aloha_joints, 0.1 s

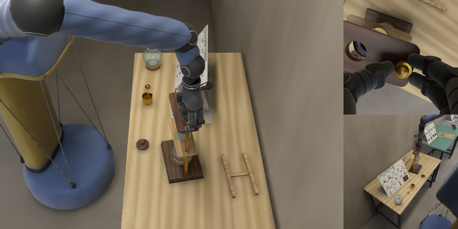R joints 132 32 -145 103 -54 27 -156, 783 -299 361, -1 1 -100, 63 -78 -1, 19, tips 0 -21 177, 15 19 178, -15 22 179. Torso joints 732. Base. Camera 924 -1182 1421, -15 64 -75, 97 23 1
[2.298, 0.563, -2.525, 1.801, -0.945, 0.478, -2.728, 0.13, 0.000, -0.021, 0.177, 0.015, 0.019, 0.178, -0.015, 0.022, 0.179, 0.732, 0.000, 0.000, 0.000]

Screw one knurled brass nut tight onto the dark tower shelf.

[2.238, 0.619, -2.410, 1.789, -1.058, 0.437, -2.370, 0.00, 0.000, -0.012, 0.173, 0.015, 0.013, 0.176, -0.015, 0.014, 0.176, 0.732, 0.000, 0.000, 0.000]
